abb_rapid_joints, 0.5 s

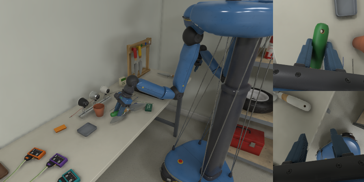R joints -2 -6 132 0 -107 -148, 434 -206 143, 34 1 -94, -47 -86 -17, 52. L joints 77 4 116 0 -94 -157, 181 661 126, 9 43 -90, 98 14 17, 29. Torso joints 697. Base. Camera -664 994 779, 76 -42 -49, -49 -87 -1
T_ROB_R: MoveAbsJ [-1.6,-5.6,131.8,-0.2,-106.6,-148.4], vmax, fine, tool0;
T_ROB_R: g_MoveTo 52.0;
T_ROB_L: MoveAbsJ [77.1,4.2,115.5,-0.3,-93.5,-156.8], vmax, fine, tool0;
T_ROB_L: g_MoveTo 29.0;
Set_torso [696.6];
Set_base [0.0,0.0,0.0];

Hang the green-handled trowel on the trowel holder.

T_ROB_R: MoveAbsJ [-1.5,-5.7,131.8,-0.1,-106.5,-148.5], vmax, fine, tool0;
T_ROB_L: MoveAbsJ [59.6,-7.6,132.9,-1.6,-91.1,-149.8], vmax, fine, tool0;
T_ROB_L: g_MoveTo 0.0;
